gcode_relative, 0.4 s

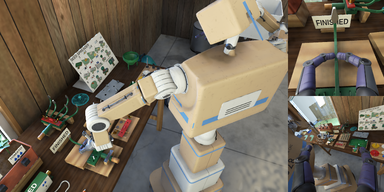R 339 -123 1351, 7 91 -40, 86 -26 -44, 126, tips 0 -74 146, 0 74 147. L 259 648 871, 55 52 -65, 70 -72 1, 2, tips 0 9 130, 0 -9 131. Base. Camera -516 578 1955, 66 -27 -71, -39 -92 -1

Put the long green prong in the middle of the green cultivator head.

T2 G91 G1 X-1.0 Y-0.4 Z-4.1 A0.0 B0.0 C0.0 S0.0
